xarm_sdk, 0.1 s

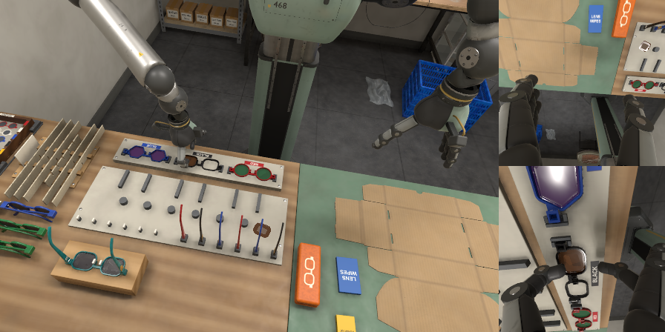R 373 -268 23, -2 11 -99, -100 1 2, 44, tips 0 -32 129, 23 101 131, 0 30 131, -23 101 131. L 486 290 327, 0 0 -100, 0 -100 0, 126, tips 0 76 145, 23 -74 147, 0 -74 147, -23 -74 147. Base. Camera 991 -34 815, -61 -4 -79, -16 98 8
right.set_servo_cartesian([372.7, -268.1, 22.7, 178.8, 6.5, -90.7])
right.set_gripper_position(297)
right.move_thumb(0.0, -31.8, 128.8)
right.move_index(23.0, 100.9, 130.8)
right.move_middle(0.0, 30.0, 131.2)
right.move_ring(-23.0, 100.9, 130.8)
left.set_servo_cartesian([486.1, 289.9, 327.0, -179.9, 0.1, 0.0])
left.set_gripper_position(850)
left.move_thumb(0.0, 75.7, 144.9)
left.move_index(23.0, -74.0, 146.6)
left.move_middle(0.0, -74.0, 146.6)
left.move_ring(-23.0, -74.0, 146.6)
base.move(0.0, 0.0, 0.0)

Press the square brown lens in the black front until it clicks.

right.set_servo_cartesian([362.3, -268.1, 22.4, 179.5, 1.8, -90.7])
right.set_gripper_position(301)
right.move_thumb(0.0, -31.8, 128.9)
right.move_index(23.0, 103.1, 128.6)
right.move_middle(0.0, 29.3, 131.1)
right.move_ring(-23.0, 102.8, 128.9)
left.set_servo_cartesian([486.2, 290.2, 326.9, -180.0, 0.1, 0.0])
base.move(0.0, 0.1, 0.0)
